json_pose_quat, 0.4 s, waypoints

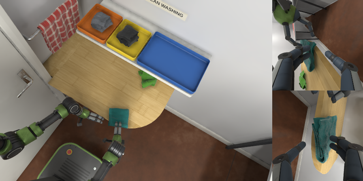R 461 -156 17, 73 39 -56, 50 26 83, 64, tips 0 -41 146, 12 40 146, -12 40 147. L 438 -27 23, 20 -85 -49, -11 47 -87, 39, tips 0 29 145, 12 -28 147, -12 -28 147. Base. Camera 256 -249 1284, 36 9 -93, 50 -86 11
{"right": {"position": [0.461, -0.156, 0.017], "rotation": [0.242, 0.457, 0.756, 0.402], "gripper": 0.064, "thumb": [0.000, -0.041, 0.146], "index": [0.012, 0.040, 0.146], "middle": [-0.012, 0.040, 0.147]}, "left": {"position": [0.438, -0.027, 0.023], "rotation": [0.058, -0.098, 0.856, -0.504], "gripper": 0.039, "thumb": [0.000, 0.029, 0.145], "index": [0.012, -0.028, 0.147], "middle": [-0.012, -0.028, 0.147]}, "base": [0.000, 0.000, 0.000]}

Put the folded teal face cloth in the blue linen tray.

{"right": {"position": [0.482, -0.142, 0.010], "rotation": [0.239, 0.485, 0.756, 0.369], "thumb": [0.000, -0.042, 0.146], "index": [0.012, 0.039, 0.146]}, "left": {"position": [0.437, -0.023, 0.024], "rotation": [0.055, -0.092, 0.851, -0.514], "gripper": 0.040, "thumb": [0.000, 0.028, 0.145]}}
